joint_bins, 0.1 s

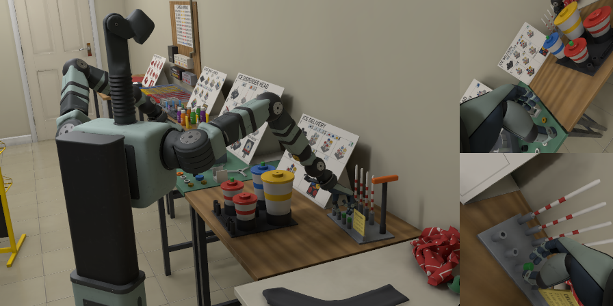R joints 112 22 -12 79 21 1 17, 522 -527 50, -15 -13 -98, 64 -77 1, 21, tips 13 24 104, 20 57 105, 6 57 105, -8 34 55. L joints 139 31 28 105 12 -16 -62, 534 140 228, 2 1 -100, -64 77 -1, 54, tips 13 -6 104, 18 -72 106, 3 -73 105, -10 -73 102. Torso joints 752. Base. Camera -1095 -905 813, 85 42 -31, 43 -90 -5

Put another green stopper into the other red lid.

128 128 128 128 128 128 128 69 128 128 128 128 128 128 128 128 128 128 128 128 128 128 128 128 128 128 128 171 128 128 128 128 128 128 128 128 128 128 128 128 128 128 128 128
